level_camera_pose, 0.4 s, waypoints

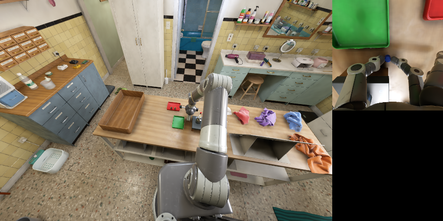R 221 898 649, 0 100 0, 25 0 97, 16, tips 0 -20 176, 30 124 157, 0 19 178, -30 124 157. Base. Camera 924, 0 77 63, 100 0 0
R555725412500600500525500597016t500500500i500500500m500500500r500500500 B500500500

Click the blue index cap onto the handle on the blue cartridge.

R556709411500600500526500596000t500506497i500487510m500490496r500487510 B501500500
